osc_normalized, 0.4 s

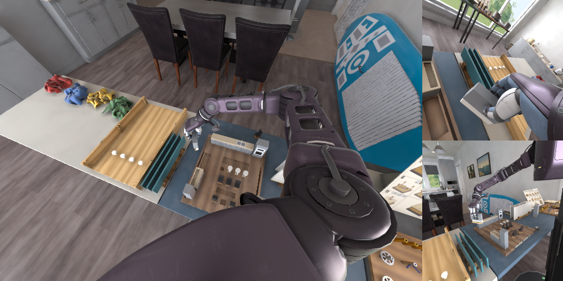R 481 -113 197, 0 0 -100, 28 96 0, 15, tips 13 25 104, 20 52 105, 5 52 105, -8 36 47, -18 35 43. Base. Head -25 58. Camera 114 -32 748, 48 -22 -85, -42 -91 0

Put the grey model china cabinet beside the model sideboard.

[-0.247, 0.159, 0.050, -0.006, -0.001, 0.751, 1.00, 0.000, 0.000, 0.000, 0.000, 0.000, 0.000, 0.000, 0.000, 0.000, 0.000, 0.000, 0.000, 0.000, 0.000, 0.000, 0.000, 0.000, 0.000, 0.000, 0.000]
